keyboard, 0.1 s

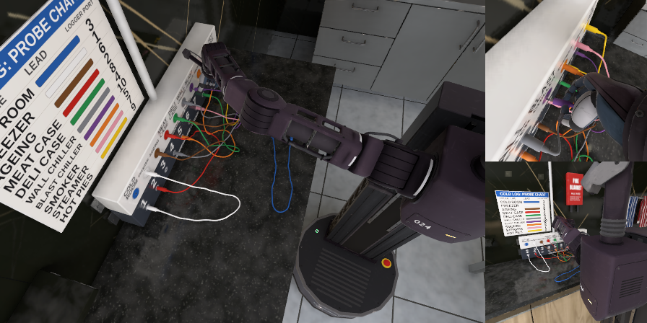R -165 746 705, -48 83 -28, 26 44 86, 1, tips 13 29 90, 17 48 92, 6 38 52, -9 36 47, -19 35 43. Base. Camera 903, -3 87 50, 100 3 0

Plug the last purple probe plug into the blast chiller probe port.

> x1
